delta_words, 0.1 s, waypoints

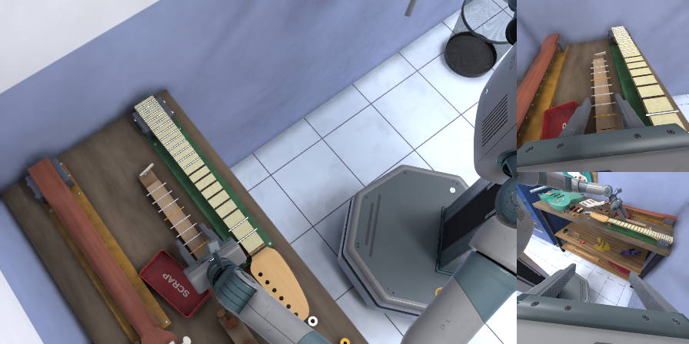R 293 1039 838, -30 67 -68, -87 9 48, 128. L -155 1269 324, -45 65 61, 80 0 60, 57. Base. Camera 1318, 0 93 36, 100 0 0

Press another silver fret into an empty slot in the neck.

R right 0 tipaway 0 L right 19 up 40 away 10 tipaway 0 close 10 B500501500
